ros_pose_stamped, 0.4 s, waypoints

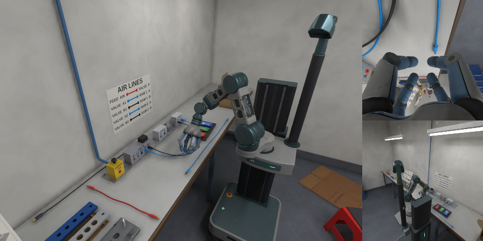R 308 -370 110, 57 -5 -82, 63 66 40, 34, tips 0 -26 158, 27 0 158, 0 27 157, -27 0 157. Base. Camera 1150 93 822, -76 -45 -47, -51 86 -1
pose: {position: {x: 0.3077, y: -0.3699, z: 0.1100}, orientation: {x: 0.399, y: 0.866, z: 0.101, w: 0.282}}
gripper: {position: 0.0339}
thumb: {thumb_x: 0.0000, thumb_y: -0.0263, thumb_z: 0.1576}
index: {index_x: 0.0266, index_y: 0.0000, index_z: 0.1575}
middle: {middle_x: 0.0000, middle_y: 0.0266, middle_z: 0.1575}
ring: {ring_x: -0.0268, ring_y: 0.0000, ring_z: 0.1572}
base: {forward: 0.0000, left: 0.0000, turn_left: 0.000}

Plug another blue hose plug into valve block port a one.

pose: {position: {x: 0.3621, y: -0.3288, z: 0.1066}, orientation: {x: 0.301, y: 0.905, z: 0.134, w: 0.268}}
thumb: {thumb_x: 0.0000, thumb_y: -0.0262, thumb_z: 0.1577}
index: {index_x: 0.0269, index_y: 0.0000, index_z: 0.1579}
middle: {middle_x: 0.0000, middle_y: 0.0268, middle_z: 0.1576}
ring: {ring_x: -0.0273, ring_y: 0.0000, ring_z: 0.1573}
base: {forward: -0.0001, left: 0.0000, turn_left: 0.000}
